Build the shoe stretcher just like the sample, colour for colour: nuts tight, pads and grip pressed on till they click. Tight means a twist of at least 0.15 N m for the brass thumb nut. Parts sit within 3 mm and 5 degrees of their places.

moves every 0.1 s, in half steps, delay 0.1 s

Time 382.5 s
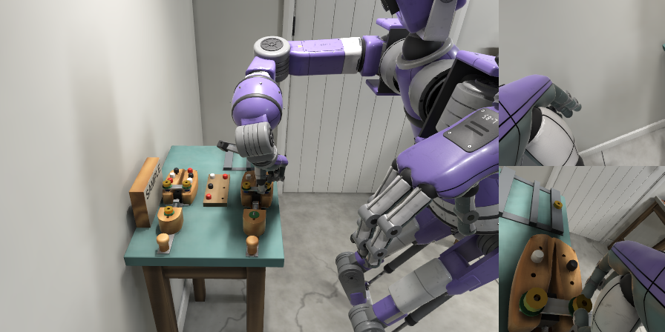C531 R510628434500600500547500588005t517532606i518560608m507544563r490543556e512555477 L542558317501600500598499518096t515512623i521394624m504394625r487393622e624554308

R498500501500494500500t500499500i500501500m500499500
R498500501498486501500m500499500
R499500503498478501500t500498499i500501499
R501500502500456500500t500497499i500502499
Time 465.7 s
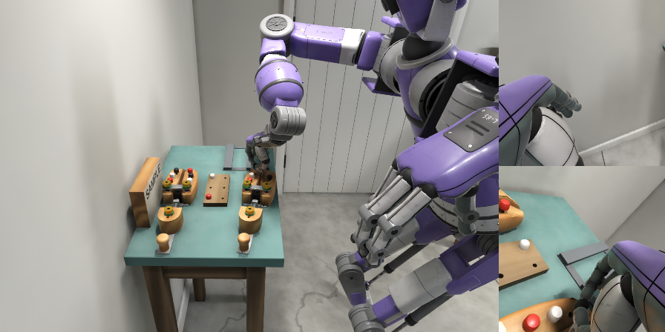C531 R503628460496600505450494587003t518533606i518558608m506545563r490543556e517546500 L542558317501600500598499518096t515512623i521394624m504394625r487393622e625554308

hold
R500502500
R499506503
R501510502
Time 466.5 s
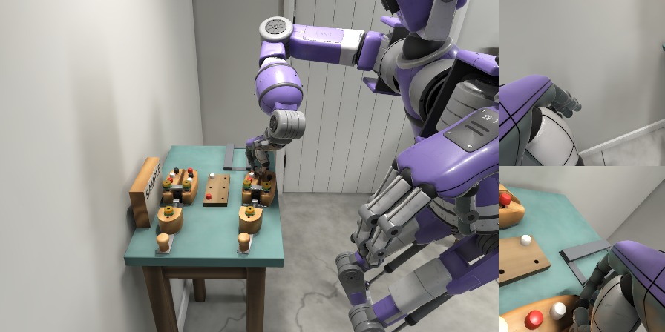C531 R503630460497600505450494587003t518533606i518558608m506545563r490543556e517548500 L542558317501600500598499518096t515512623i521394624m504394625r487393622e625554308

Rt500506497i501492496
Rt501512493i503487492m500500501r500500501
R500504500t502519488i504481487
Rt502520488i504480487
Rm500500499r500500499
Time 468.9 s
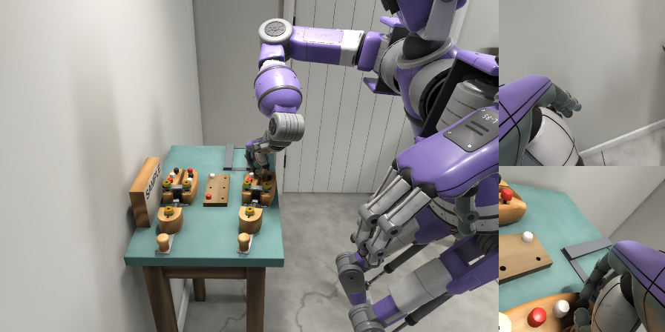C531 R503632460498600506450494587005t517532606i519560609m506545563r490543556e516549499 L542558317501600500598499518096t515512623i521394624m504394625r487393622e625554308

Rt500494501i499507499m500500502r500499502
Rt500496500i499507499m500499506r500499505
Ri499505499r500498506
Rm500500506r500498506
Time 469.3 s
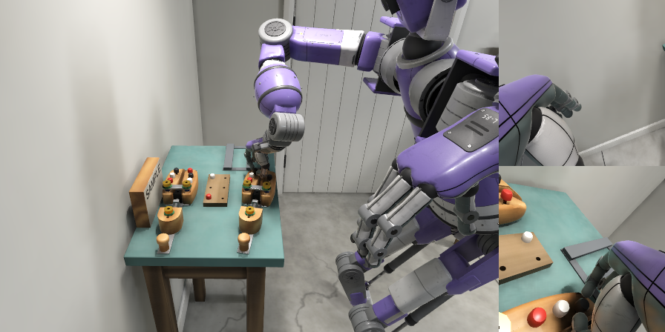C531 R503632460498600506450494587013t517527607i518567608m506544567r490541559e516549499 L542558317501600500598499518096t515512623i521394624m504394625r487393622e625554308

R500498500m500500506r500499505
R500484500i500499500
R496472500m500500503r500500502
R470476502
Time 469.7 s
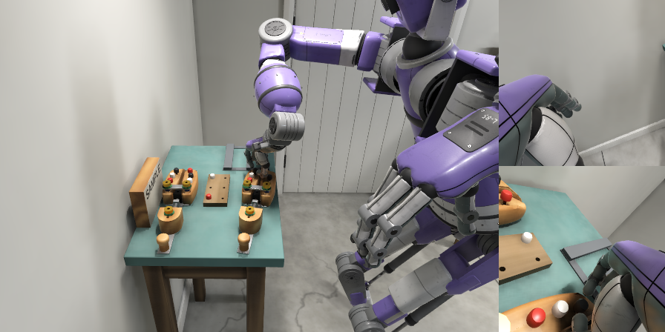C531 R503630460498600506450494587013t517527606i517567608m506544573r490540565e517547500 L542558317501600500598499518096t515512623i521394624m504394625r487393622e625554308

R439488504
R415506505
R406520505
R409524506
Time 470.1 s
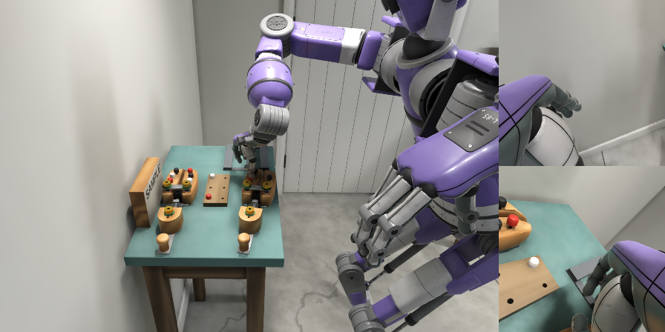C531 R489628461498600506450494587013t517527606i517566608m506544574r490540566e516547499 L542558317501600500598499518096t515512623i521394624m504394625r487393622e625554308

R415522505499498503500
R434516502
R455512502
R477506501
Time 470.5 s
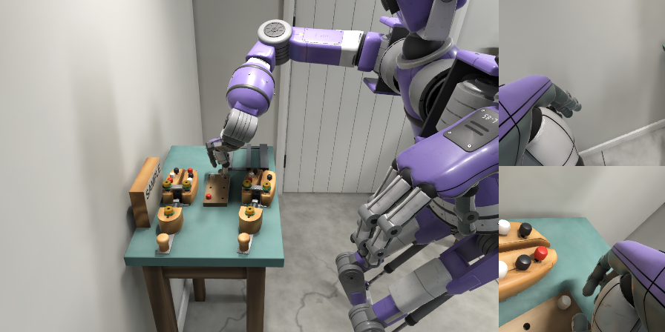C531 R473633462498600505450494586013t517527606i517566608m506544574r490540566e515550496 L542558317501600500598499518096t515512623i521394624m504394625r487393622e625554308

hold
hold
hold
R500504500
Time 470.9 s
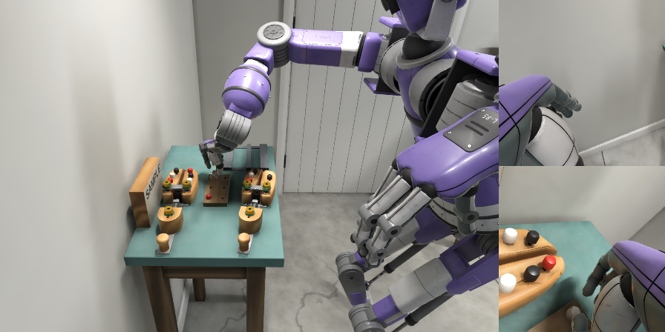C531 R471633462497600505450494586013t517527606i517566608m506544574r490540566e515550496 L542558317501600500598499518096t515512623i521394624m504394625r487393622e625554308

R500506500
R502510499
R502510499
R500510500
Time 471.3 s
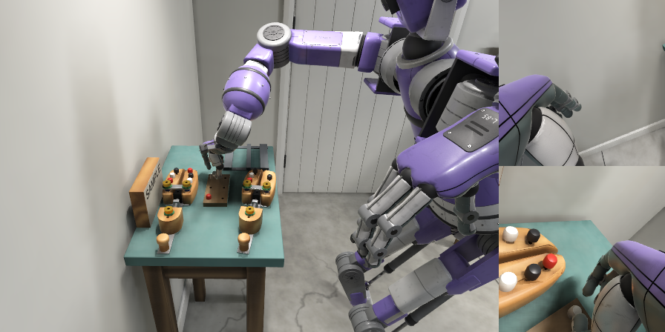C531 R471634462497600505450494586013t517527606i517566608m506544574r490540566e515551495 L542558317501600500598499518096t515512623i521394624m504394625r487393622e625554308

R500510500
R500510500
R500510500
R500510500
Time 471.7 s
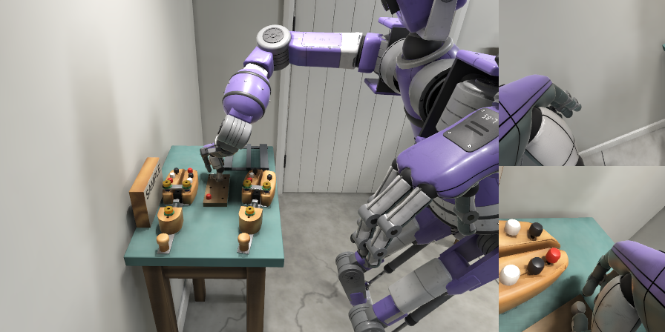C531 R471637462497600505450494586013t517527606i517566608m506544574r490540566e515553495 L542558317501600500598499518096t515512623i521394624m504394625r487393622e625554308

R500510500
R500508500
hold
hold
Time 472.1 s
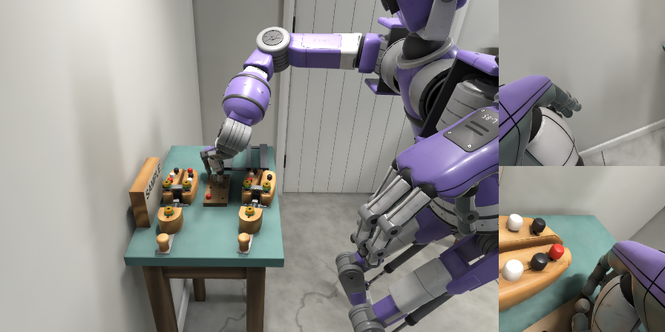C531 R471638462497600505450494586013t517527606i517566608m506544574r490540566e515554495 L542558317501600500598499518096t515512623i521394624m504394625r487393622e625554308

R500500500t501503500i500497500
Rt501505500i501495500
hold
Rt500503500i500495500
Rt500502500i500495500
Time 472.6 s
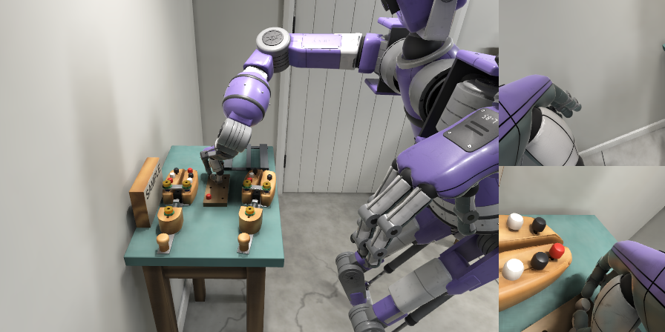C531 R471638462497600505450494586007t518531606i518562608m506544574r490540566e515554495 L542558317501600500598499518096t515512623i521394624m504394625r487393622e625554308

Ri500495500
Rt500498500i500499500
Rt500501499i500498498m500500499
Rt501504498i501496497m500500497r500500497
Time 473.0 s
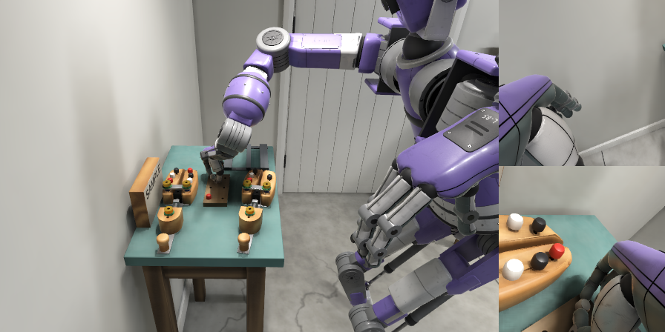C531 R471638462497600505450494586005t518531606i518559608m506544574r490540566e515554495 L542558317501600500598499518096t515512623i521394624m504394625r487393622e625554308

Rt501506497i501495497
R500498500m500500497
R500488500t500505498i501494498m500500497r500500497
R502476499m500500497
